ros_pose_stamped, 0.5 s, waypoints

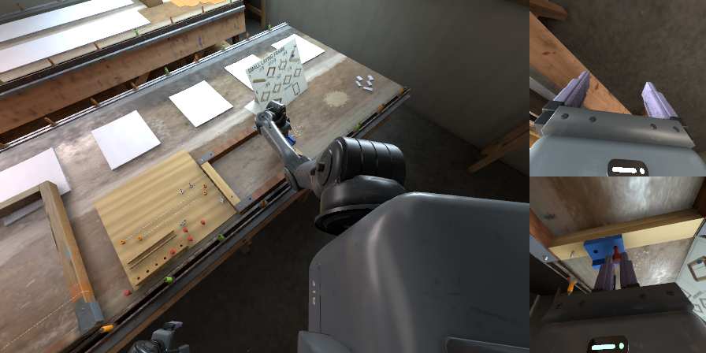R 153 -771 872, -23 -25 -94, 73 -68 0, 14. L 464 128 783, 0 0 -100, 0 100 0, 94. Base. Head -83 60. Camera 168 -66 1654, 6 -49 -87, -99 -12 0
right_pose: {position: {x: 0.1527, y: -0.7710, z: 0.8715}, orientation: {x: 0.903, y: 0.394, z: -0.157, w: 0.070}}
right_gripper: {position: 0.0139}
left_pose: {position: {x: 0.4635, y: 0.1281, z: 0.7834}, orientation: {x: 0.000, y: 1.000, z: 0.000, w: 0.000}}
left_gripper: {position: 0.0940}
base: {forward: 0.0000, left: 0.0000, turn_left: 0.000}
head: {pan: -1.451, tilt: 1.052}

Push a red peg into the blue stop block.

right_pose: {position: {x: 0.1525, y: -0.7707, z: 0.8529}, orientation: {x: 0.903, y: 0.394, z: -0.158, w: 0.070}}
right_gripper: {position: 0.0071}
left_pose: {position: {x: 0.4631, y: 0.1280, z: 0.7833}, orientation: {x: 0.000, y: 1.000, z: 0.000, w: 0.000}}
base: {forward: -0.0002, left: 0.0002, turn_left: 0.000}
